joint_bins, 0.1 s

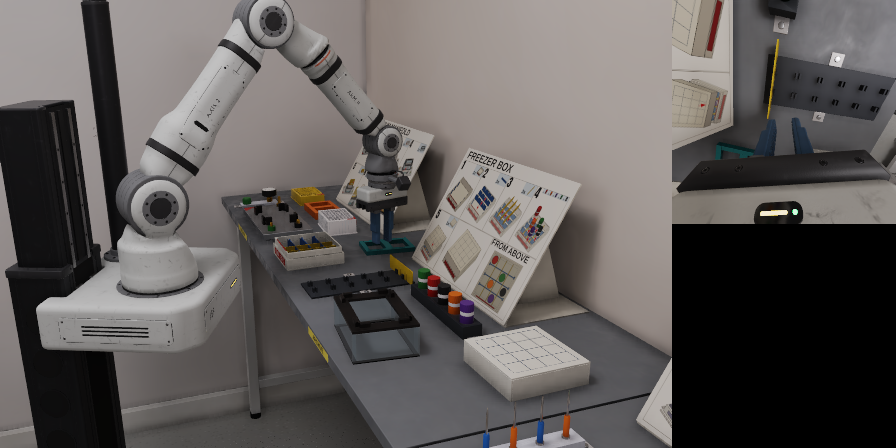R joints -36 32 107 1 41 86, 473 306 938, -1 0 -100, -77 -64 1, 22. Torso joints 530. Base. Camera 554 -1178 1410, -12 95 -28, 99 12 -3

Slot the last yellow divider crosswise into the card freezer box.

131 132 124 127 129 138 51 128 128 128 128
